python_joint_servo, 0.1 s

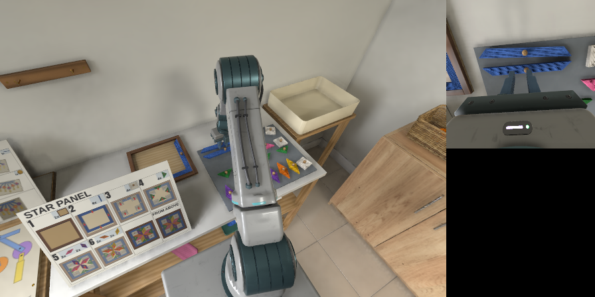R joints 17 50 -2 97 9 27 -27, 604 -169 65, 14 0 -99, 2 -100 0, 24. Torso joints 568. Base. Camera -5 116 797, 60 -28 -75, -43 -90 0
arm.servo_j([0.291, 0.867, -0.036, 1.685, 0.158, 0.466, -0.465])
arm.gripper.move(0.024)
torso.move(0.568)
base.move(0.000, 0.000, 0.000)

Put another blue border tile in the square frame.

arm.servo_j([0.318, 0.890, -0.029, 1.664, 0.158, 0.454, -0.484])
